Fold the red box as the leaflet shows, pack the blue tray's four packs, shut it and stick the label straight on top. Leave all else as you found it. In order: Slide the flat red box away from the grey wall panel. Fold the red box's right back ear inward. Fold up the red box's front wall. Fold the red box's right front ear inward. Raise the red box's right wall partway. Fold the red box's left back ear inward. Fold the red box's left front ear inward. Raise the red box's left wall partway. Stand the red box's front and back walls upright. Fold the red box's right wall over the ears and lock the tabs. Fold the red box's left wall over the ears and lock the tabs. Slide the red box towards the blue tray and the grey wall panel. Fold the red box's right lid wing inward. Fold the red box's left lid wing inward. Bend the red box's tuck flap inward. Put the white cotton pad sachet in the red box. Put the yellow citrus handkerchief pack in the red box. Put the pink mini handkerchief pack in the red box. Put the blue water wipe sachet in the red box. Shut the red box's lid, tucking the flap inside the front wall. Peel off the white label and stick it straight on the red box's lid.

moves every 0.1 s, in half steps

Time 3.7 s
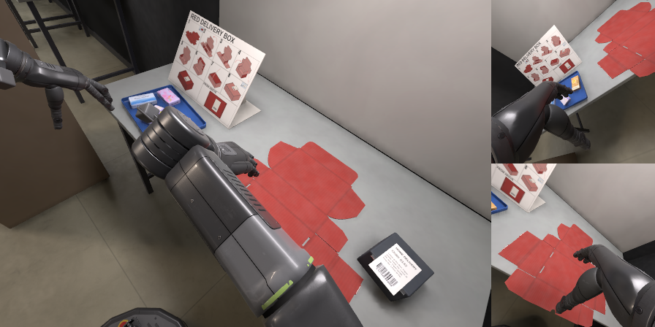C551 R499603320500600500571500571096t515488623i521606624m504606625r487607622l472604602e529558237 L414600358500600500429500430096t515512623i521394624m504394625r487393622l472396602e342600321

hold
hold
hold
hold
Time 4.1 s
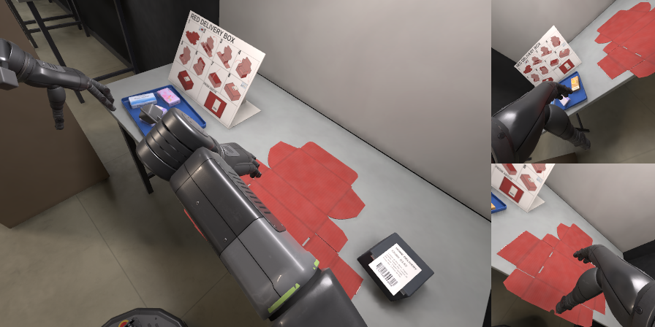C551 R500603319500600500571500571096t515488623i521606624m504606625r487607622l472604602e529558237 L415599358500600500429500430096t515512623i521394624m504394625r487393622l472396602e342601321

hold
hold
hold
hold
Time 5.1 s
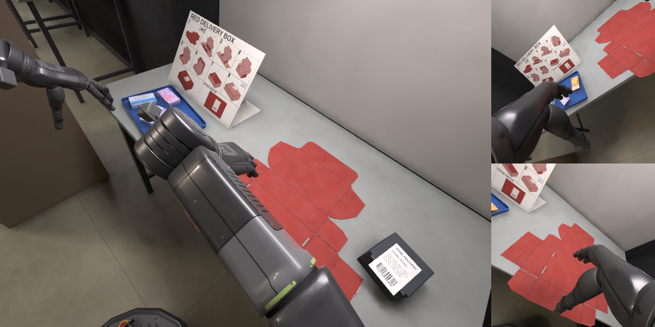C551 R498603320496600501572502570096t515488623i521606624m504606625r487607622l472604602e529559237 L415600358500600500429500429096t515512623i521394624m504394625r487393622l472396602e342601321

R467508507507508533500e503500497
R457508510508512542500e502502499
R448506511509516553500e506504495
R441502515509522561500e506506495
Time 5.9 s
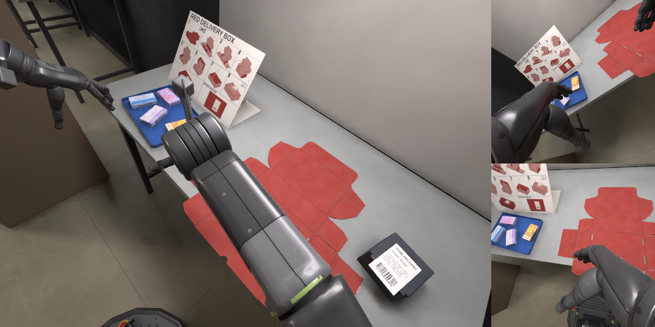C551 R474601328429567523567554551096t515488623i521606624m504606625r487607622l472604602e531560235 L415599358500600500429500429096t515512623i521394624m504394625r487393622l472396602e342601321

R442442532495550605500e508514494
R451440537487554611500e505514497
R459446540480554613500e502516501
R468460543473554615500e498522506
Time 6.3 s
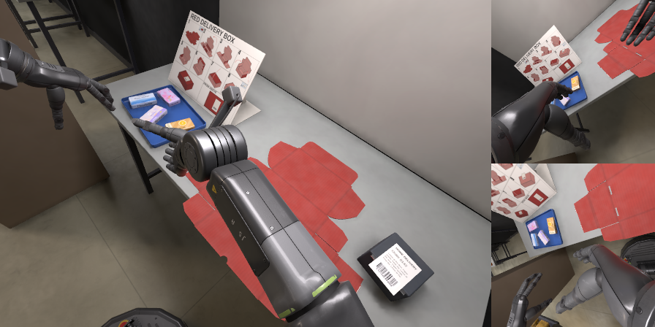C551 R463588337414510549527592528096t515488623i521606624m504606625r487607622l472604602e532563235 L415599358500600500429500430096t515512623i521394624m504394625r487393622l472396602e342601321

R480484544466554613500e495530511
R492508546460554611500e492536514
R509530547455558607500e489534515
R528548551451564606500e487536517
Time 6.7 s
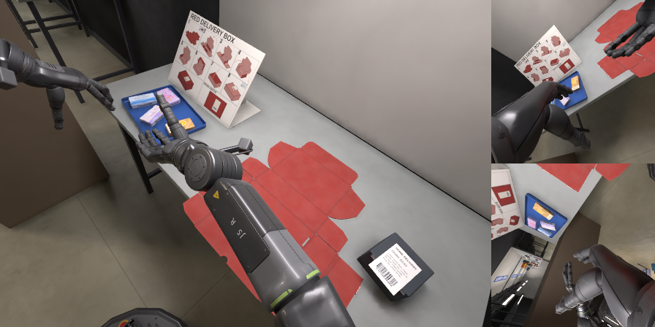C551 R462587347448471580460591507096t515488623i521606624m504606625r487607622l472604602e531569237 L415600358500600500429500429096t515512623i521394624m504394625r487393622l472396602e342601321

R555556552453570605500
R592546553457580608500
R637516550468590612500e501534498
R688478543482598614500
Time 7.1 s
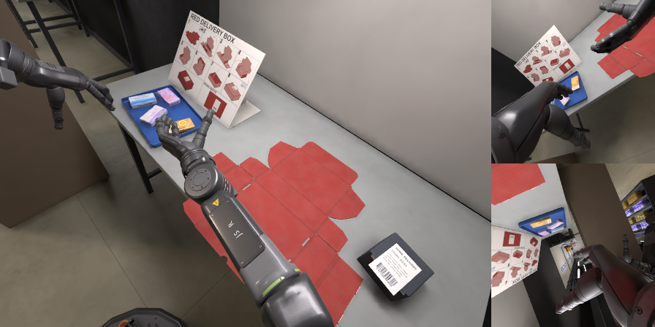C551 R481595359515482597414545522096t515488623i521606624m504606625r487607622l472604602e530575239 L415600358500600500429500429096t515512623i521394624m504394625r487393622l472396602e342601321

R732462521492604617500
R752460491498602615500
R753482458500600611500
R735510430498596608500e521538467
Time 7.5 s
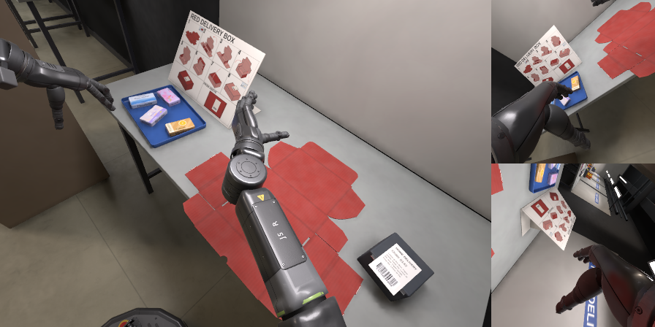C551 R530592357573523564438484577096t515488623i521606624m504606625r487607622l472604602e534583233 L415599358500600500429500430096t515512623i521394624m504394625r487393622l472396602e342601321

R706536408498592604500e519540466
R673554394497584599500e518534468
R639562388495576591500e516530467
R610564385493570584500e514528469
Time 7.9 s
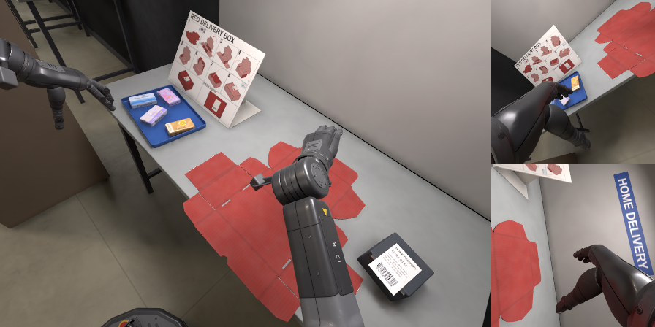C551 R564604337564574521508466594096t515488623i521606624m504606625r487607622l472604602e538589226 L415599358500600500429500430096t515512623i521394624m504394625r487393622l472396602e342601321

R579562390493562577500e512524474
R556556400494554569500e511522472
R538548411492546560500e509516478
R526540422492538554500e506514481
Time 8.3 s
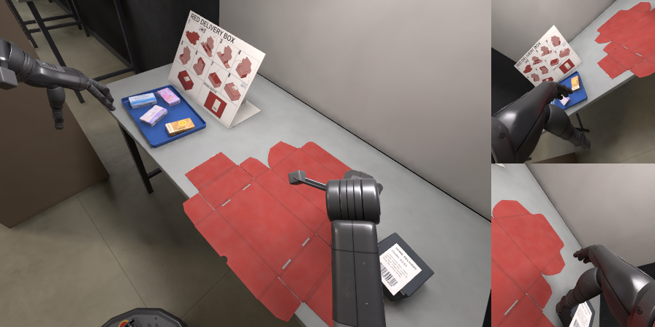C551 R575617316525597500555486583096t515488623i521606624m504606625r487607622l472604602e540594220 L415599358500600500429500430096t515512623i521394624m504394625r487393622l472396602e342601321

R516530434492532546500
R510522447495524536500
R504516459496518526500
R502510471497512516500
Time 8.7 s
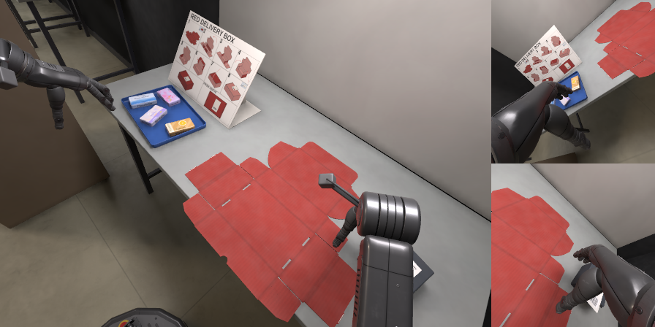C551 R576622305498600494570506571096t515488623i521606624m504606625r487607622l472604602e541596217 L415599358500600500429500429096t515512623i521394624m504394625r487393622l472396602e342601321

R500502485500506508500
R500498494499502504500
hold
hold
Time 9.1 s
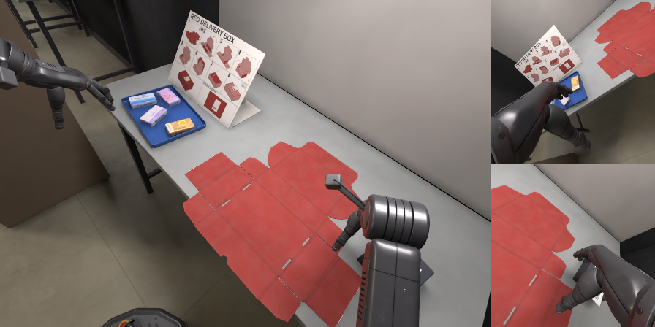C551 R575623304493600494571509569096t515488623i521606624m504606625r487607622l472604602e541596217 L415600358500600500429500429096t515512623i521394624m504394625r487393622l472396602e342601321

hold
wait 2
R501498496
R502496494
hold
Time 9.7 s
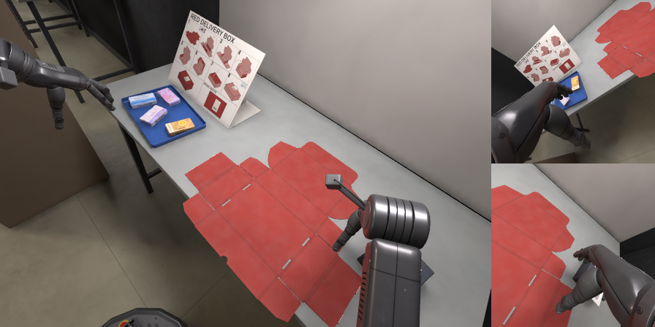C551 R576623303494600494571509569096t515488623i521606624m504606625r487607622l472604602e541596217 L415600358500600500429500430096t515512623i521394624m504394625r487393622l472396602e342601321

hold
R499498498
hold
L503498497
R502502499 L517506499
R504506501 L537514503
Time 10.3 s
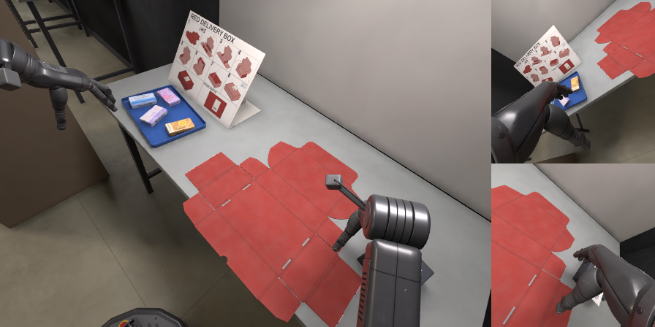C551 R576623304494600494571509569096t515488623i521606624m504606625r487607622l472604602e541596217 L417601359500600500429500430096t515512623i521394624m504394625r487393622l472396602e342601321

R505512504 L554522508499500502500
R507514504 L564524511e497428522
R509514505 L565528512498500501500e515452527
R510518507 L574534512e556516536
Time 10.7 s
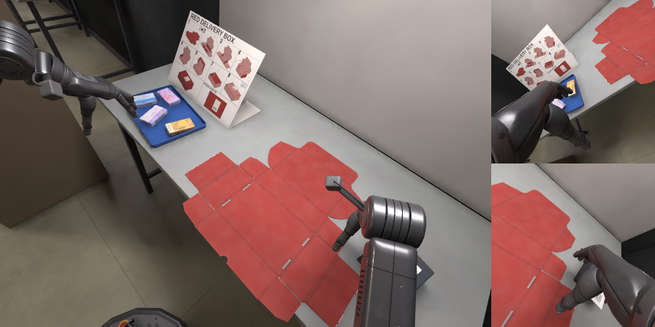C551 R577626305493600494571509569096t515488623i521606624m504606625r487607622l472604602e541597218 L429606361498600498429497430096t515512623i521394624m504394625r487393622l472396602e342590325

R512524510 L590538515498500499500e593564543
R514534515 L602544514e611572540
R518540516 L608546516499500502500
R519542514 L610546515499502502500
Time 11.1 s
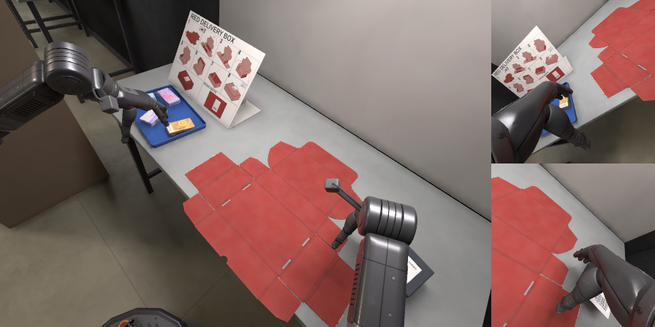C551 R580633308493600493571509569096t515488623i521606624m504606625r487607622l472604602e539597221 L448615364497600497429496430096t515512623i521394624m504394625r487393622l472396602e362602333

R515544511502500499500 L608546516499502502500
R512546508 L606546516499500502500
R506548506 L605548518499500502500
R503546503 L607548518
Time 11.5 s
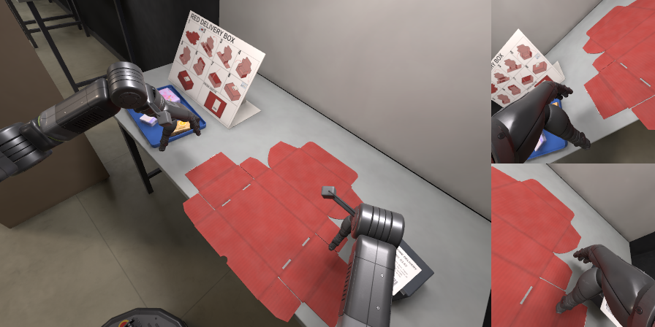C551 R583643310494600494571509570096t515488623i521606624m504606625r487607622l472604602e536599224 L469625368495600496428493430096t515512623i521394624m504394625r487393622l472396602e383609335

R501542498 L605548518500500500500
R499536498 L605548518498500501500
R499528496 L605548518
R499520498 L591560515
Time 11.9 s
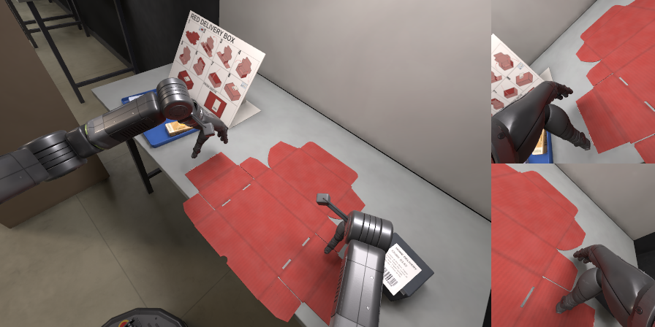C551 R583650310494600494571508570096t515488623i521606624m504606625r487607622l472604602e535602224 L490634371494600494428491431096t515512623i521394624m504394625r487393622l472396602e403611334

R499518498 L567580512500500500500
R499516498 L536586507
R499514498 L511576504
R499510498 L499558502
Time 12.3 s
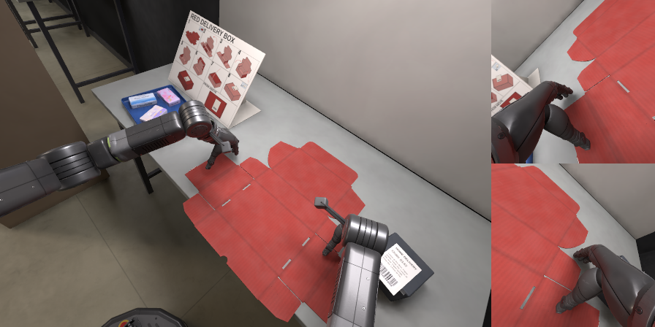C551 R583653310494600494571508570096t515488623i521606624m504606625r487607622l472604602e534603225 L498649372493600494428491431096t515512623i521394624m504394625r487393622l472396602e412614330

R497508497 L496542499
R497508497 L498526499
L498512499
hold
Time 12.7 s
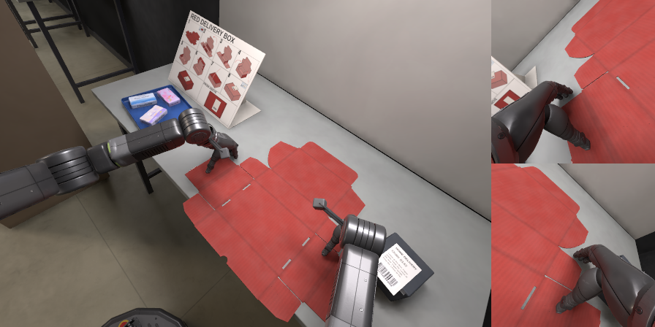C551 R583653310495600495571507570096t515488623i521606624m503607625r487607622l472604602e534604225 L498654372494600495428492431096t515512623i521394624m504395625r487393622l472396602e411616329

hold
R495504496 L490502493
R488500490 L480500483498498501500m500498500
R477500478m501499501 L467500471
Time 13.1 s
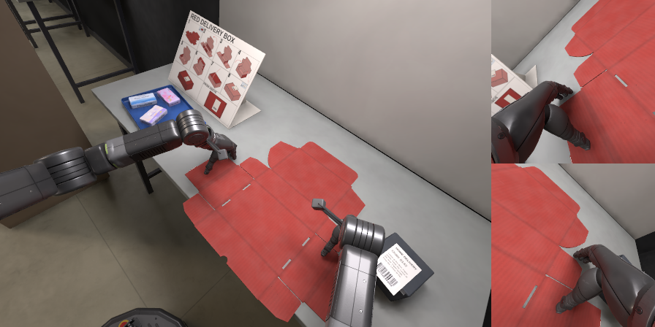C551 R582653310495600495572507570096t515488623i521606624m503608625r487607622l472604602e534605224 L496654371495600495429492430096t515512623i521394624m504391625r487393622l472396602e409617329

R466500467m502498501 L458500460m500502501
R456500453498498501500m501497501 L450500451e444514500
R449500447 L447500448m500503501
R448500444m500497501 L449500449m500504501
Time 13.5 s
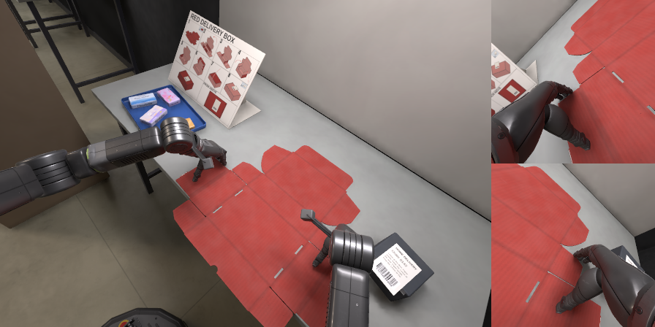C551 R573653302495600495571507570096t515488623i521606624m505607625r487607622l472604602e537611213 L487654362495600495429493430096t515512623i521394624m504392625r487393622l472396602e399620329

R449502447m500497501 L450500451
R457502456 L457500457
R465502464e507510462 L466500467m500503501
R480502477i500499500 L481500480
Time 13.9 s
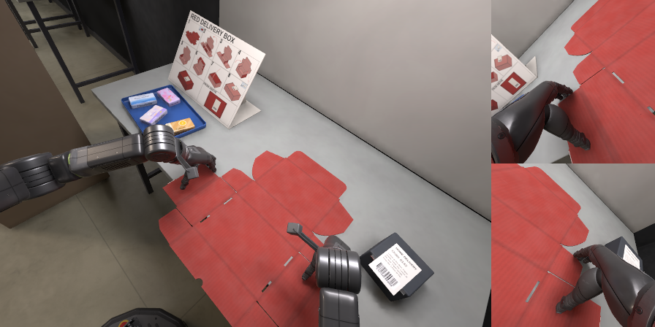C551 R566653294495600495571507570096t515488623i521606624m505607626r487607622l472604602e538615203 L480653355495600494429492430096t515512623i521394624m504393625r487393622l472396602e390622327

Rm499497500 Lm500503500
L497500497
Lm500504500
hold
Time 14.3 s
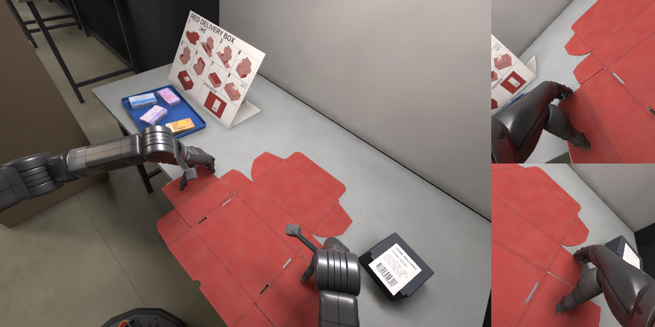C551 R565653294495600495571507570096t515488623i521606624m504606625r487607622l472604602e538615202 L479653355494600494429492430096t515512623i521394624m504394625r487393622l472396602e389623327

R501492498 L499494498m500503501
R504474501 L499484498
R506454506502498501500m500499500 L499470498
R510442509504496499500m500502500 L501458496m500499500
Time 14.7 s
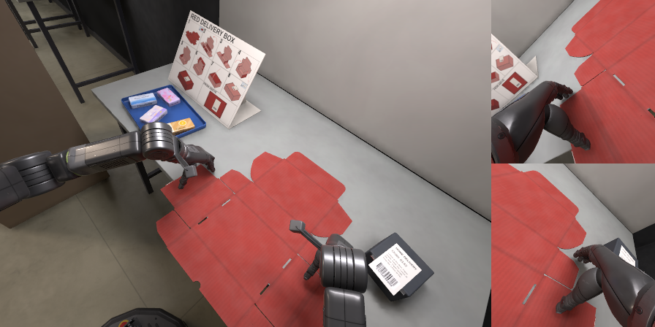C551 R566648295495600495570507571096t515488623i521606624m504604626r487607622l472604602e539614203 L479650354494600494429491430096t515512623i521394624m504396626r487393622l472396602e389622328

R512448510511488497500 L506458487500504500500m500498500
R510466507518482495500 L514468475502510499500
R511482505523476494500 L522480461502516499500m500498499
R509488505525472495500 L531490447501522498500
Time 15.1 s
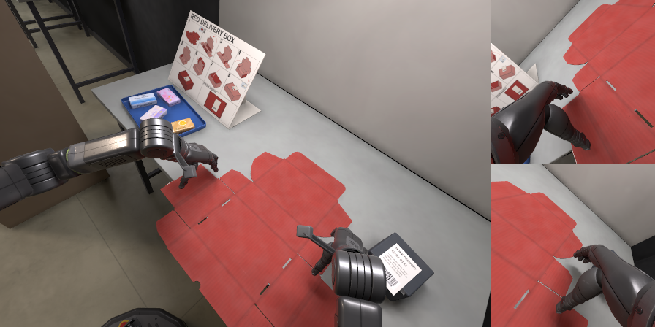C551 R568642297498600506561497579096t515488623i521606624m504606626r487607622l472604602e540612200 L482645349494600495424492436096t515512623i521394624m504394625r487393622l472396602e391621329

R509488505527470494500 L538496438501526496500
R508488502527472494500 L541498435501528496500
R508488500527472494500 L541498433501528496500
R508486500527470494500 L541496435501528496500
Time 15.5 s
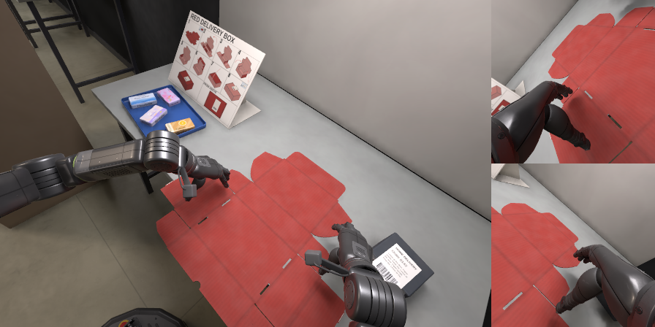C551 R570640299499597523543479588096t515488623i521606624m504606626r487607622l472604602e541614192 L490645337496600497413495451096t515512623i521394624m504393625r487393622l472396602e396622327

R508488500527470494500 L539498434501526496500
R506488500529472494500 L539498434503526497500
R507488498527472494500 L539498433503528497500
R507488496528472492500 L539498434502528494500
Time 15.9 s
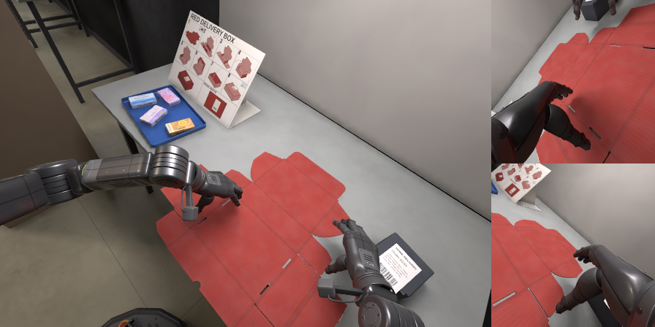C551 R572638299497592540525462589096t515488623i521606624m504606626r487607622l472604602e540616187 L498645324497600499405497468096t515512623i521394624m504393625r487393622l472396602e402624325

R508488494528472492500 L535498440501526496500e527502494
R508490494527472494500 L531500447501522496500e527500494
R508490494527470494500 L525506460501518498500
R508492494527470494500 L517518472499512498500
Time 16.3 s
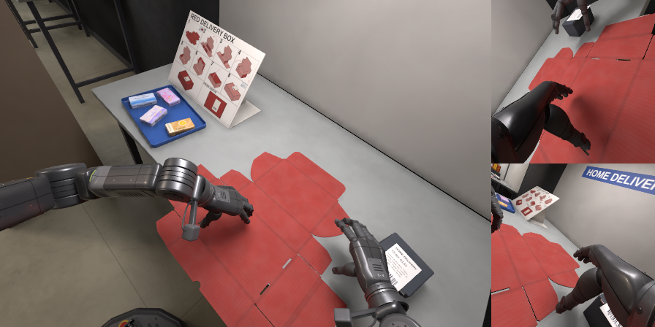C551 R574636299492583555506445583096t515488623i521606624m504606626r487607622l472604602e539619186 L504646314499600500402499482096t515512623i521394624m504393625r487393622l472396602e408625324

R509490492528470492500 L507530485501506498500
R509492490528472492500 L500538494
R507494492525474493500 L499538498
R504500493521476494500 L498536499
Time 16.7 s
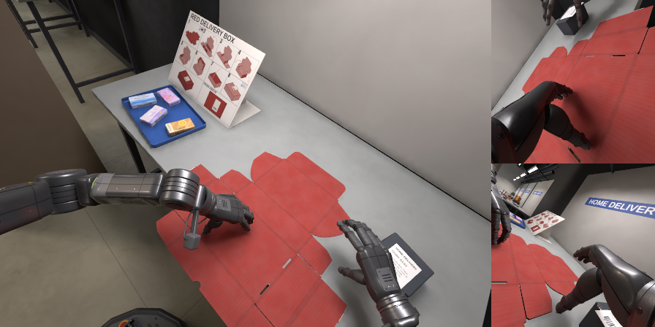C551 R576635297485573567489431572096t515488623i521606624m504606626r487607622l472604602e536622192 L505653313500600500401500483096t515512623i521394624m504393625r487393622l472396602e407627322

R501508496514482494500 L496524499504500495500
R499522498509490497500 L494512498509500490500
R498530501 L493508496515500486500m500500501
R498534501 L493504496520500483500m500500501
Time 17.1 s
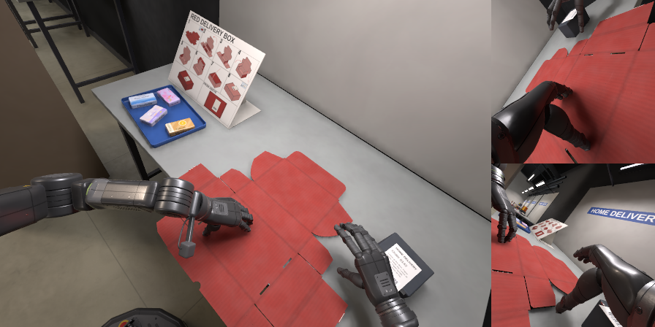C551 R576639297482569570483428567096t515488623i521606624m504606626r487607622l472604602e535622197 L505654313508599507402509484096t515513623i521394624m504394625r487393622l472396602e404629320

R495528503 L493502496520500481500
R494522505 L492502498515500484500
R491512508 L492502498510500488500
R483506514 Lt501498501
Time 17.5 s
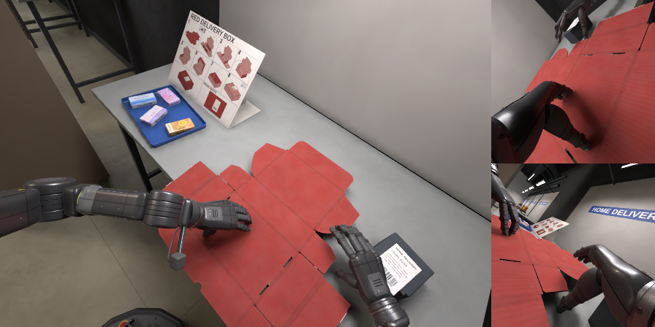C551 R575643298482569570483428567096t515488623i521606624m504606626r487607622l472604602e534623199 L504654313517597516403519485096t515513623i521394624m504394625r487393622l472396602e399632319

R478502518
R475498520
R480490519498502499500e499504496 L497504503499500502500
R485480516498504499500e503500490 L499506504494500506500
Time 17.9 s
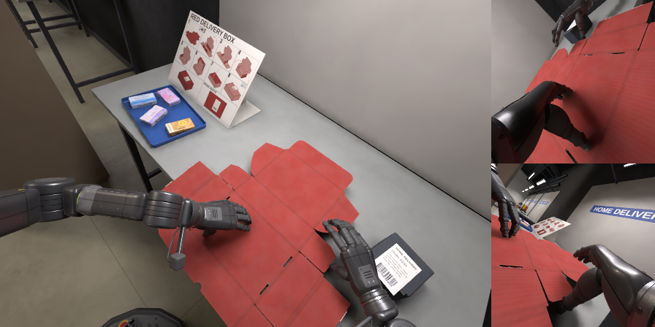C551 R571643302483570570483428568096t514487623i521606624m504606626r487607622l472604602e532624199 L504654313516597516403518485096t515513623i521394624m504394625r487393622l472396602e399632319

R487474515496506499500 L501508504486500512500t501498501
R486470519494508498500 L503512505480500519500
R482468524490510497500t503502501 L501512504479500521500t501497501
R481466528486512498500 L499514504482500518500t501496501
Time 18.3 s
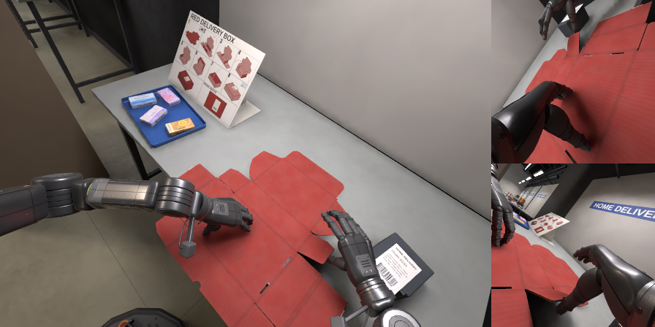C551 R569638306487573567486432572096t514487623i521606624m504606626r487607622l472604602e533624197 L505655313504600504401505483096t515514622i521394624m503393625r487393622l472396602e404629320

R477466533482514497500t503502501 L498512501486500510500
R471470541480516496500t502502501 L496512501492500506500t501495502
R465476548480518496500
R464486550480518498500t501502501 Lm501501501
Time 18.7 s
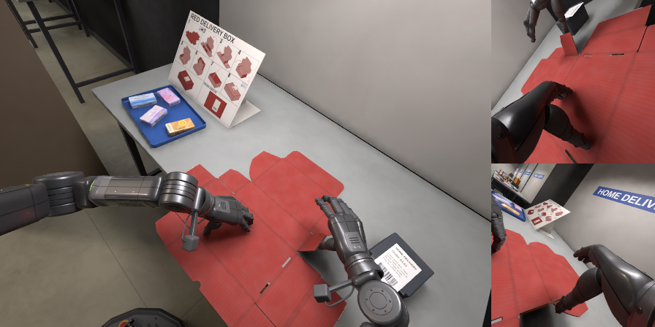C551 R564633314496582557493443582096t516488623i521606624m504606626r487607622l472604602e537619198 L505654313502600500401502483096t515512623i521394624m504393625r487393622l472396602e405629321

R464496550479518500500 Lt501497501
R464506550479518500500
R465518548481520500500t500502501
R467528546483520501500e492490541
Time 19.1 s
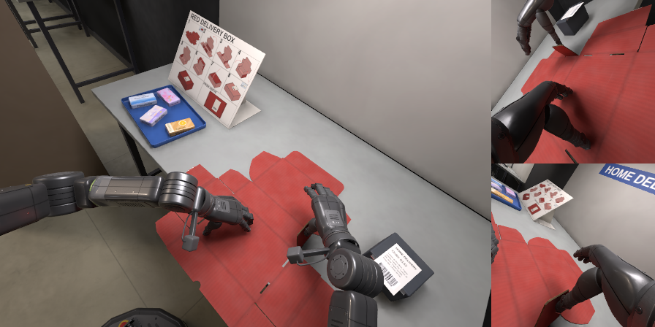C551 R557636323502589546504454589096t516488623i521606624m504606626r487607622l472604602e538615204 L505654313502600501401502483096t515512623i521394624m504393625r487393622l472396602e405629321

R471538541485520502500t499501500
R476546537485518500500 Lm501502502
R482550530487516500500
R487544521489512501500
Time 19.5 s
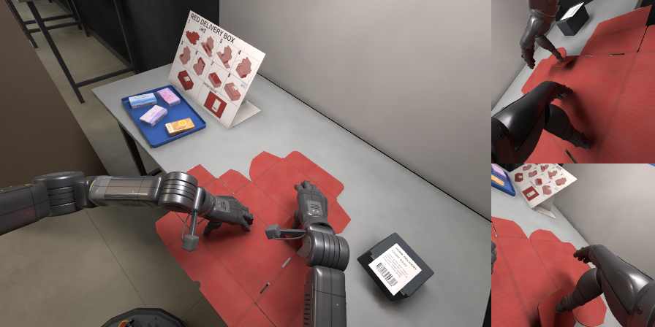C551 R553644329506593537514463592096t515488623i521606624m504606626r487607622l472604602e534615212 L505654313503600501401503483096t516512623i521394624m504393625r487393622l472396602e405629321

R493530510493508502500
R497514503 Lt500498501
R503494497500500500500
R510476488502498499500 Lm500502501
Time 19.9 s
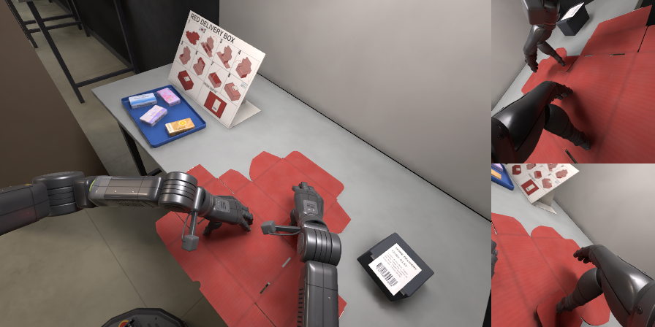C551 R553646330506594534516465592096t515489623i521606624m504606626r487607622l472604602e533616215 L505654314503600501401503483096t516512623i521394624m504393625r487393622l472396602e405629321

R516452474504494499500t501500500
R522432456507492498500
R521418444509492499500
R514414433509496499500t500499500 Lm500502501
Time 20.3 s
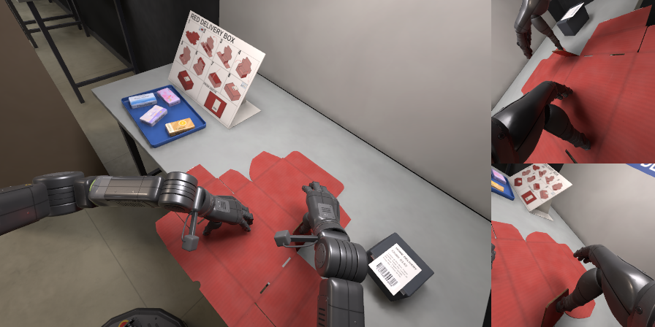C551 R556633321506592539512461591096t515489623i521606624m504606626r487607622l472604602e538613207 L505654313503600501401503483096t515512623i521394624m504393625r487393622l472396602e405629321

R505424437508498500500 Lt499498501
R501442448506500500500
R499466468
R500484487
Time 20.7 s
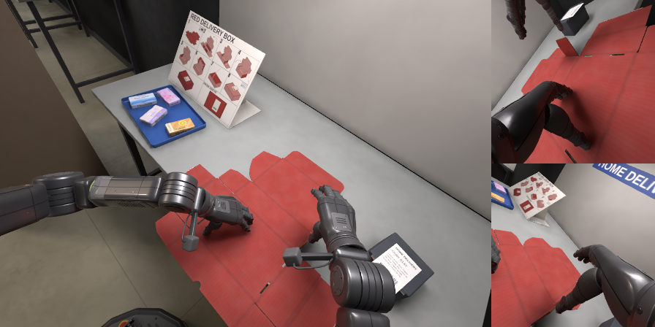C551 R557623312506590542512457590096t515488623i521606624m504606626r487607622l472604602e541612197 L505654313503600501401503483096t515512623i521394624m504393625r487393622l472396602e405629321

hold
R499498502 Lm501502501
Lt500498501
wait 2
R499500502
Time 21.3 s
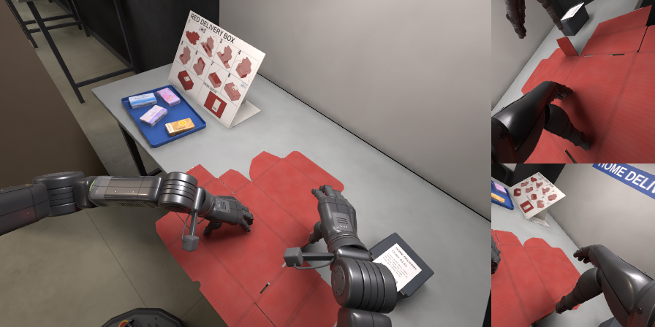C551 R557623313506591542512458590096t515488623i521606624m504606626r487607622l472604602e542611196 L505654313503600501401503483096t515512623i521394624m504393625r487393622l472396602e405629321

hold
R499500502 Lm501503501
hold
hold
R486500490502500501500 L496496499
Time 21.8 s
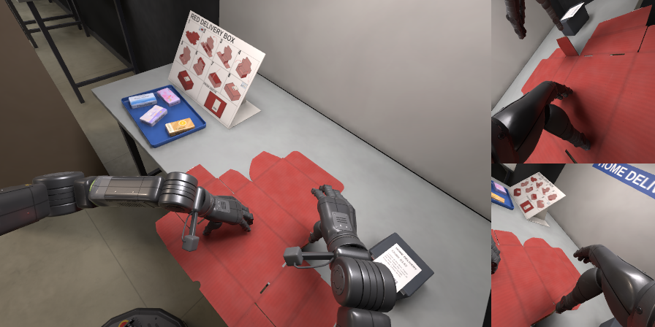C551 R557623313506591542512458590096t515488623i521606624m504606626r487607622l472604602e542611197 L505654313503600501401503483096t515512623i521394624m504393625r487393622l472396602e405629321

R472502477502502501500 L496482499498502506500
R452506458504504499500 L500476500499506504500
R436508443504506499500 L504476501499512502500t500501500m500500499
R424510433504506499500 L505486504499522502500m499498499
